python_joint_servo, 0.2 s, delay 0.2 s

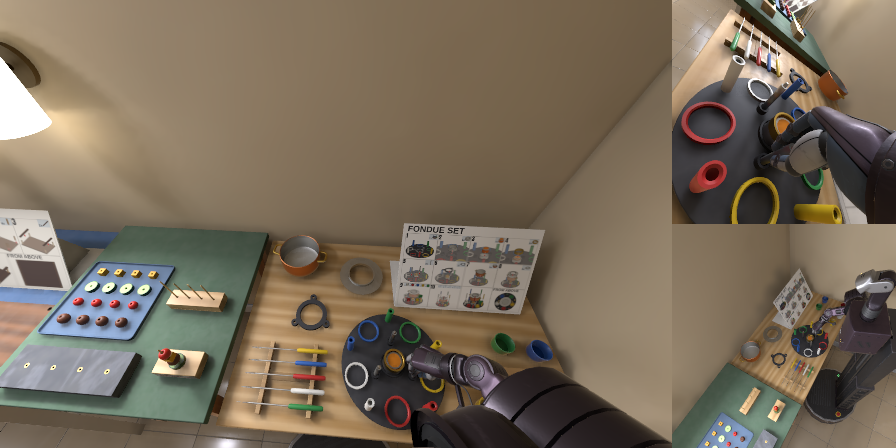R joints -38 30 9 98 72 -41 -69, 214 -279 69, 0 0 -100, 77 64 1, 4, tips 12 29 105, 20 45 106, 5 47 106, -8 36 49, -19 35 45. Torso joints 902. Base. Head -17 47. Camera 125 -27 823, 65 -20 -73, -29 -96 0
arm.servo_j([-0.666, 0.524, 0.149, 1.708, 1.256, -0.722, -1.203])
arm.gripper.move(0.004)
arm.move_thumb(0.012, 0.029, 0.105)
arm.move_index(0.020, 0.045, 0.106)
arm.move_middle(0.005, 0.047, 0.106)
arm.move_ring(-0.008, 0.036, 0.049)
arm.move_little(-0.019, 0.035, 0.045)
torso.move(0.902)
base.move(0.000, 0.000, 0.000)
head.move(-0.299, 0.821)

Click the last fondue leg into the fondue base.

arm.servo_j([-0.646, 0.519, 0.136, 1.659, 1.284, -0.712, -1.249])
arm.gripper.move(0.000)
arm.move_thumb(0.013, 0.048, 0.097)
arm.move_index(0.018, 0.037, 0.103)
arm.move_middle(0.005, 0.037, 0.101)
arm.move_ring(-0.008, 0.036, 0.048)
arm.move_little(-0.018, 0.035, 0.044)
